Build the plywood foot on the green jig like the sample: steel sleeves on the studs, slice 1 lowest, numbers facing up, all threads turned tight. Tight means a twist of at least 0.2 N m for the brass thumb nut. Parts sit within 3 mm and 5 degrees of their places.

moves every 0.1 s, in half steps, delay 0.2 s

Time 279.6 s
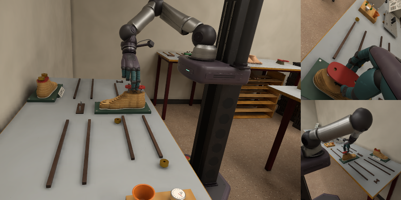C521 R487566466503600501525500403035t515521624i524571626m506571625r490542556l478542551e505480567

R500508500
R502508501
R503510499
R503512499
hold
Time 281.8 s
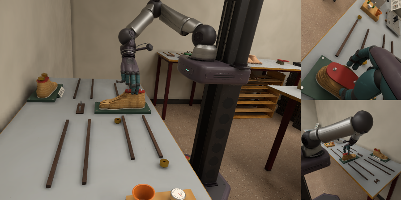C521 R486569467504600502525501403049t515515625i524579626m506579625r490540563l478540557e503481566

Rr500500502
Rr500500502l501500501
R501494498t500505500i500495500m500495500l501499501
R498472489
R493448474499504502500t500505500i500495500m500495500
R483448438499512502500t500504500m500499500
R474466402499520504500t499500500
R467506376499526504500t499500500m500499500
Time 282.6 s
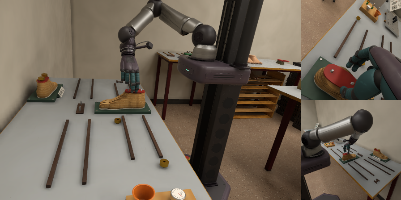C521 R486565464504600501524501403039t515519625i524574626m506574625r490540566l479539559e503478564

R463542368499530504500m500499500
R467572376498532506500
R472588390498530506500
R478588414498522506500
R483576438499514504500
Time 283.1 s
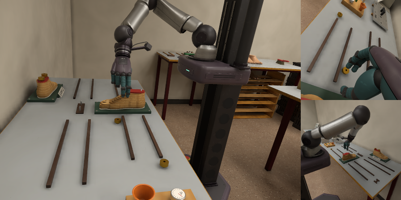C521 R479570441502600501505501400038t515520625i524573626m506573625r490540566l479539559e491472538

R490552464
R496528483
hold
hold
hold
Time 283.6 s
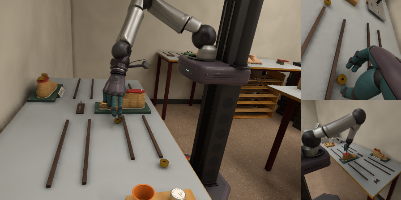C521 R476582430500600500497500400038t515520625i524573626m506573625r490540566l479539559e486474525

hold
R502516501
R500532500t500506500i500494500m500496500
R500542500
R499542502i500494500m500495500
R501528503t500505500i500494500m500495500
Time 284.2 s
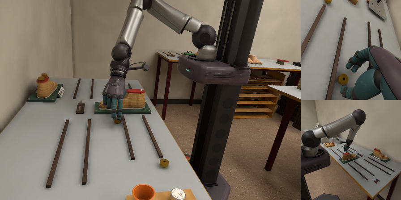C521 R476585430500600500497500400033t515522625i524570626m506571625r490540566l479539559e485477524

Rt500505500i500494500
R502504501t500505500i500494500m500495500
Rt500500499i500498499m500495500
hold
Rm500495500
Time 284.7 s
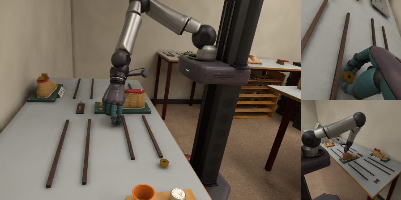C521 R476589430500600500497500400020t514528625i524563626m506564625r490540566l479539559e484479523

Rt501508498i499495499m500499499r500500499
Rt501515497i499493499m500497498r500500497l500500498
R504484506500498500500t501516497l501500497e502504518
R508458514500492500500t501513497i499493498m500496498r500500497e508498540
R516430530500476500500m500495498r500500497l501501497e514512580
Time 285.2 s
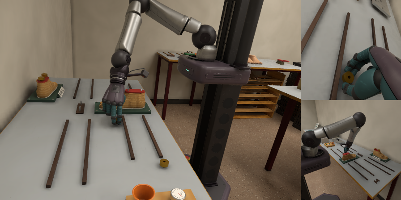C521 R476590430500600500497500400018t514529624i524562626m506562625r490540564l479539558e484479523

R527408551500452500500t502511497i498492497r500500497
R535398569500428500500r500500497l500500498
R542396581498410499500t502513497i498492498m499494498r500500497l500500498
R543402588498402499500t502515496i498491497m499493497l500500498
R547410594498398499500t503517495i498490497r500501497l500501498
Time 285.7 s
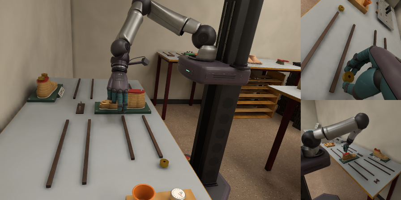C521 R480575438500600501524501403018t514529624i524562625m506563625r490540560l479540554e487485543

R553428602501400498500m500493497l500501498
R558448611501404498500e519520546
R557472608501420498500t502517495r500501499l500501499
R552490598501444498500
R538502573501468498500
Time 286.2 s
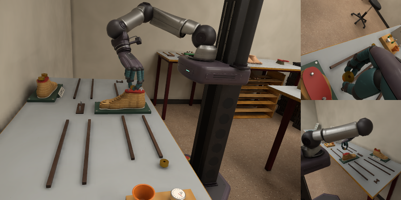C521 R490560457499600500579501439017t515529624i524562626m506562625r490541557l478541552e492490555

R525504542r499502499
R512502520
hold
hold
hold
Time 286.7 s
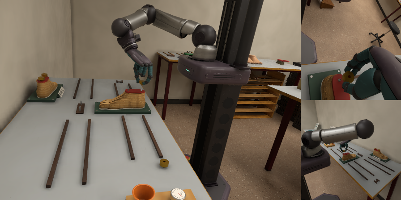C521 R495560469500600500589500455017t514529624i524562626m506562625r490543556l478541551e495490560

R500512500506500496500t502518494i499489496m500493497
R498526499511500494500t502519494m500492497
R498530499511500494500
R500526500
R502518501
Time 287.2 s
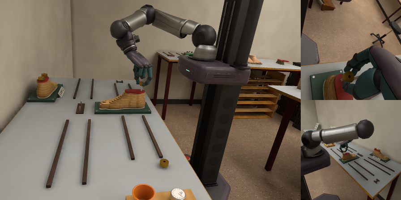C521 R495563469503600504589499455017t514530624i525562625m506562625r490543556l478541551e493491557

R502514501
R502510501
R502508501500504500500
R502504501500526500500
R500502500500556500500e532494545
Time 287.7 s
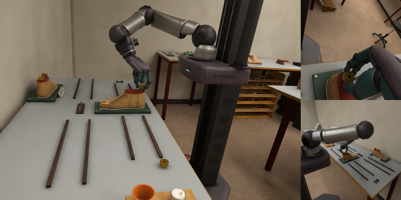C521 R495566469503600505589499455017t513530624i525562625m506562625r490543556l478541551e492492556

R499500502500594500500
R499500502500622500500
R499498502500640500500t505519494i497489497m500491496
R499498502498646499500
R499498502497634501500
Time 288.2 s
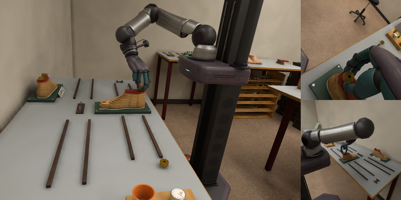C521 R495567469506600503547500412017t513530624i525562625m506562625r490543556l478541551e503485568

R501500503497618501500e569330439
R501500503497604501500
R504500501498596499500
R502498501498594499500e551332282
R502498501499594502500e549370281
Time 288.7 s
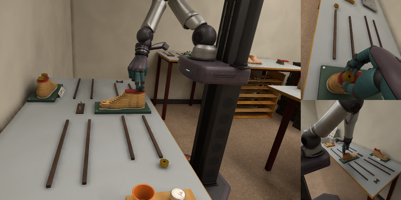C521 R495567469507600498467500406017t514530624i524562626m507562624r490543556l478541551e517452554

R499498502500598504500
R499498504502600505500e544440320
R499498504503602503500
R499498504503600503500
R499498504504600501500
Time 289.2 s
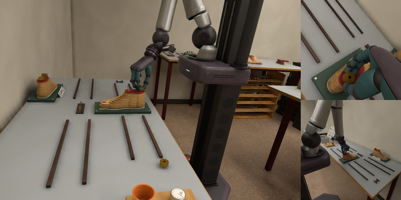C521 R495567469504600493416499446017t513529624i524560625m507562624r490543556l478541551e525433516

R499498504502598501500
R499498502502602501500t505521494m499494498e517502417
R501498503502604501500
R501498503502610501500e485516445
R502500501501620498500
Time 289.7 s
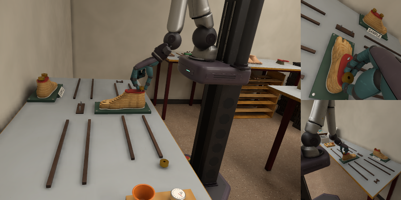C521 R495567469498600493401499513017t514527625i524559625m506560624r490543556l478541551e530431497

R504500501501634498500t504523493i498493497m500497498
R504500500501644496500
R505500498501650496500e434546470
R505500498500652496500
R505500498499652497500
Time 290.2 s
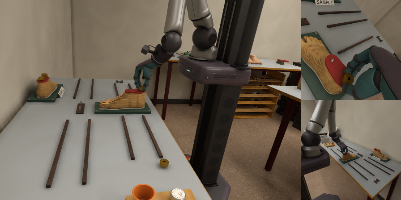C521 R495566469493600497449499586018t513526625i523559625m506560624r490543556l478541551e523437488

R503500497499652497500
R503500497499652497500t506524493
R501500496499652497500e429544545
R501500498499652497500e416550590
R499500497498652499500e412556631
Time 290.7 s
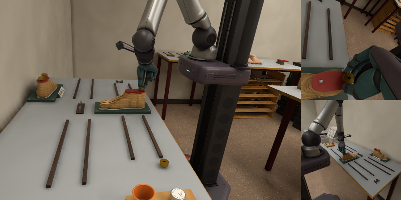C521 R495567469494600504549499587017t513528625i523560625m506561624r490543556l478541551e511445489

R498500499498654499500e424556657
R498500499498654499500t506522493i499490497m500493498e442560681
R498500499496654499500e464562696
R498500499496654499500e490560702
R497498501496654500500e521550695
